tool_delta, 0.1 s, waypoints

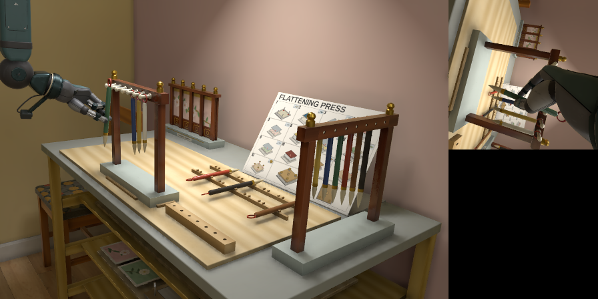R -305 242 1097, 82 57 -9, 17 -10 98, 1, tips 15 35 124, 16 57 125, 7 45 62. Base. Camera 462, 1 28 96, 100 -5 0

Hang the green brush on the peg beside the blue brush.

R515508518497486490499t501512496i502488496m500499501 B500500500
